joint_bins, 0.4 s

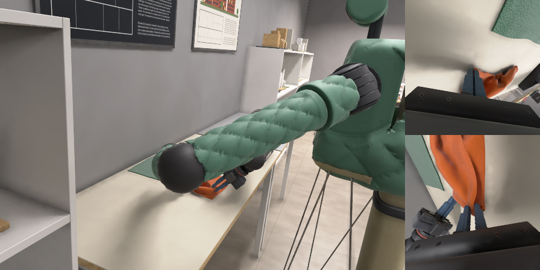R joints 61 16 -106 122 11 -93 10, 517 153 50, 66 16 -74, -72 -15 -67, 11. L joints 57 55 -85 109 -89 55 51, 639 184 22, -10 -52 -85, 15 -85 50, 2. Torso joints 781. Base. Camera 4 1236 618, 47 -84 -28, -86 -50 8

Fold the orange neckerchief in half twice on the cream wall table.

123 118 125 116 131 93 130 19 128 128 128 128 128 128 128 0 128 128 128 128
